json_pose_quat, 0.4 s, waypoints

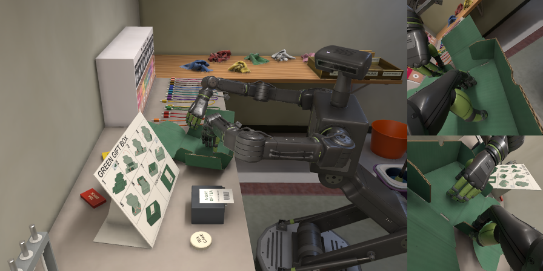R 617 -114 65, 31 -1 -95, -1 100 -1, 0, tips 15 39 124, 21 53 126, 4 53 125, -13 47 122, -28 49 110. L 506 -6 17, 1 -1 -100, -28 96 -1, 69, tips 16 -4 124, 21 -87 125, 4 -89 125, -13 -89 121, -27 -91 108. Base. Camera 295 1264 804, 17 -86 -49, -98 -21 2
{"right": {"position": [0.617, -0.114, 0.065], "rotation": [0.159, -0.004, 0.987, -0.004], "gripper": 0.000, "thumb": [0.015, 0.039, 0.124], "index": [0.021, 0.053, 0.126], "middle": [0.004, 0.053, 0.125], "ring": [-0.013, 0.047, 0.122], "little": [-0.028, 0.049, 0.110]}, "left": {"position": [0.506, -0.006, 0.017], "rotation": [0.003, -0.141, 0.990, -0.003], "gripper": 0.069, "thumb": [0.016, -0.004, 0.124], "index": [0.021, -0.087, 0.125], "middle": [0.004, -0.089, 0.125], "ring": [-0.013, -0.089, 0.121], "little": [-0.027, -0.091, 0.108]}, "base": [0.000, 0.000, 0.000]}

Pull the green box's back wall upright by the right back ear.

{"right": {"position": [0.584, -0.117, 0.074], "rotation": [0.199, -0.003, 0.980, -0.003], "thumb": [0.017, 0.054, 0.119], "index": [0.020, 0.044, 0.122], "middle": [0.004, 0.048, 0.123]}, "left": {"position": [0.504, -0.003, 0.002], "rotation": [0.001, -0.140, 0.990, 0.006], "thumb": [0.015, -0.006, 0.124], "index": [0.021, -0.088, 0.126], "ring": [-0.012, -0.090, 0.121]}}
